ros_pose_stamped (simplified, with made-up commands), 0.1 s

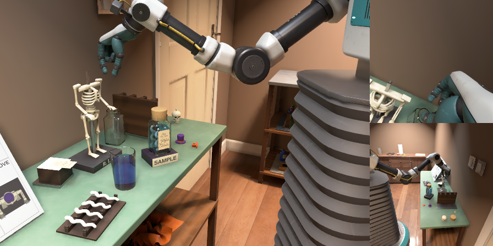R 657 -235 252, 11 7 -99, 84 -55 5, 10, tips 15 29 125, 15 64 126, 6 44 74, -10 40 66, -21 39 60. Base. Camera 483 681 427, -5 -94 -34, -100 4 2
pose: {position: {x: 0.6567, y: -0.2347, z: 0.2516}, orientation: {x: -0.877, y: -0.476, z: -0.067, w: 0.006}}
gripper: {position: 0.0103}
thumb: {thumb_x: 0.0146, thumb_y: 0.0287, thumb_z: 0.1247}
index: {index_x: 0.0153, index_y: 0.0644, index_z: 0.1256}
middle: {middle_x: 0.0063, middle_y: 0.0437, middle_z: 0.0740}
ring: {ring_x: -0.0096, ring_y: 0.0399, ring_z: 0.0660}
little: {little_x: -0.0212, little_y: 0.0394, little_z: 0.0597}
base: {forward: 0.0000, left: 0.0000, turn_left: 0.000}

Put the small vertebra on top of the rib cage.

pose: {position: {x: 0.6489, y: -0.2669, z: 0.2399}, orientation: {x: -0.873, y: -0.484, z: -0.066, w: 0.015}}
gripper: {position: 0.0146}
thumb: {thumb_x: 0.0147, thumb_y: 0.0262, thumb_z: 0.1247}
index: {index_x: 0.0147, index_y: 0.0675, index_z: 0.1256}
middle: {middle_x: 0.0061, middle_y: 0.0432, middle_z: 0.0734}
ring: {ring_x: -0.0097, ring_y: 0.0400, ring_z: 0.0652}
little: {little_x: -0.0215, little_y: 0.0399, little_z: 0.0592}
